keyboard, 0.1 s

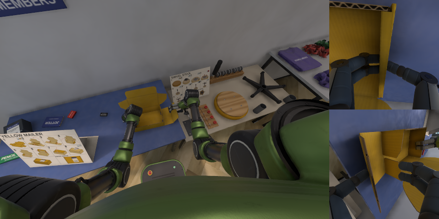R 58 825 440, -74 66 -14, -65 -75 -15, 54, tips 0 -37 133, 12 34 133, -12 34 133. L -252 862 380, 0 98 21, -98 5 -21, 4, tips 0 10 126, 12 -11 129, -12 -11 129. Base. Camera 903, 0 87 49, 100 0 0

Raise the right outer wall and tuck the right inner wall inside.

R> a7 r11 s3 j2 z2 L> x4
